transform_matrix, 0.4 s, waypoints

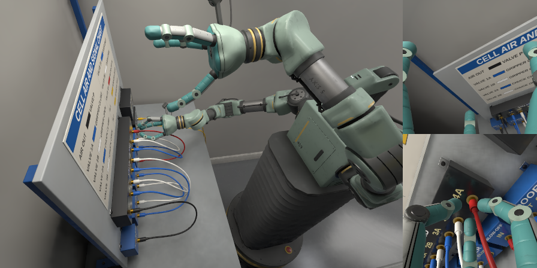R 745 -248 1071, 99 -1 -12, -12 0 -99, 26, tips 0 -21 147, 18 10 146, -18 11 147. L 655 40 1535, 98 0 -17, 0 -100 0, 142, tips 0 82 147, 71 -41 147, -71 -41 147. Base. Camera 675 392 1732, -20 -64 -74, -97 21 8
right matrix: -0.008 -0.122 0.992 0.745 -1.000 0.004 -0.008 -0.248 -0.003 -0.993 -0.122 1.071; gripper: 0.026; thumb: 0.000 -0.021 0.147; index: 0.018 0.010 0.146; middle: -0.018 0.011 0.147
left matrix: 0.175 0.000 0.985 0.655 -0.004 -1.000 0.001 0.040 0.985 -0.004 -0.175 1.535; gripper: 0.142; thumb: 0.000 0.082 0.147; index: 0.071 -0.041 0.147; middle: -0.071 -0.041 0.147
base: 0.000 0.000 0.000

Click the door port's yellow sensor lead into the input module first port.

right matrix: -0.042 -0.284 0.958 0.656 -0.929 0.365 0.068 -0.270 -0.369 -0.887 -0.279 1.128; index: 0.017 0.010 0.147; middle: -0.017 0.010 0.147
left matrix: 0.173 0.000 0.985 0.655 -0.004 -1.000 0.001 0.040 0.985 -0.004 -0.173 1.535
